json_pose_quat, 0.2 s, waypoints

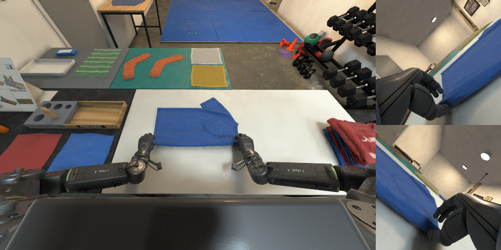R 404 -256 27, 51 0 -86, 86 0 51, 23, tips 13 22 104, 18 57 105, 3 57 105, -11 58 102, -23 59 92. L 406 181 28, 51 0 -86, -86 0 -51, 22, tips 12 -22 105, 17 -57 105, 3 -57 105, -11 -57 102, -24 -59 92. Base. Head 0 57. Camera 122 0 622, 55 0 -84, 0 -100 0
{"right": {"position": [0.404, -0.256, 0.027], "rotation": [0.187, 0.684, 0.680, 0.186], "gripper": 0.023, "thumb": [0.013, 0.022, 0.104], "index": [0.018, 0.057, 0.105], "middle": [0.003, 0.057, 0.105], "ring": [-0.011, 0.058, 0.102], "little": [-0.023, 0.059, 0.092]}, "left": {"position": [0.406, 0.181, 0.028], "rotation": [0.187, -0.681, 0.683, -0.186], "gripper": 0.022, "thumb": [0.012, -0.022, 0.105], "index": [0.017, -0.057, 0.105], "middle": [0.003, -0.057, 0.105], "ring": [-0.011, -0.057, 0.102], "little": [-0.024, -0.059, 0.092]}, "base": [0.000, 0.000, 0.000], "head": [-0.001, 0.990]}

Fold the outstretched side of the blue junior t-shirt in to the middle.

{"right": {"position": [0.400, -0.256, 0.029], "rotation": [0.180, 0.686, 0.682, 0.180], "gripper": 0.030, "thumb": [0.013, 0.018, 0.104], "index": [0.018, 0.061, 0.105], "middle": [0.003, 0.061, 0.105], "ring": [-0.011, 0.061, 0.102], "little": [-0.023, 0.063, 0.092]}, "left": {"position": [0.402, 0.180, 0.029], "rotation": [0.181, -0.683, 0.685, -0.179], "gripper": 0.030, "thumb": [0.012, -0.018, 0.105], "index": [0.017, -0.061, 0.105], "middle": [0.004, -0.061, 0.105], "ring": [-0.011, -0.061, 0.102], "little": [-0.023, -0.063, 0.092]}, "base": [0.000, 0.001, 0.000], "head": [-0.009, 0.989]}
